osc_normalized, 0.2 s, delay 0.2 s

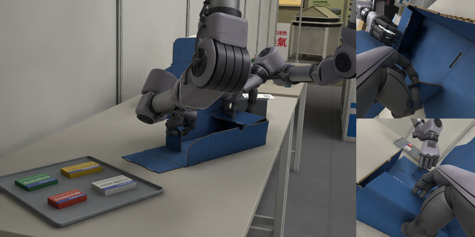R 343 -82 900, -5 26 -97, -17 95 26, 58, tips 15 11 124, 24 84 125, 5 84 125, -14 84 122, -35 80 111. L 317 153 868, 48 -3 -88, -16 98 -12, 0, tips 15 -37 108, 21 -49 110, 5 -45 63, -12 -43 55, -28 -40 51. Base. Camera -808 824 1242, 83 -50 -24, -51 -86 3

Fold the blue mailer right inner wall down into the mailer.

[0.009, -0.014, -0.059, -0.099, -0.111, -0.013, 0.00, 0.000, 0.019, 0.000, 0.000, -0.022, 0.000, 0.000, -0.027, 0.002, 0.000, -0.019, 0.000, 0.000, -0.014, 0.000, 0.000, 0.000, 0.000, 0.000, 0.000, 0.000, 1.00, 0.000, 0.000, 0.000, 0.000, 0.000, 0.000, 0.000, 0.000, 0.000, 0.000, 0.000, 0.000, 0.000, 0.000, 0.000, 0.000, 0.000, 0.000]
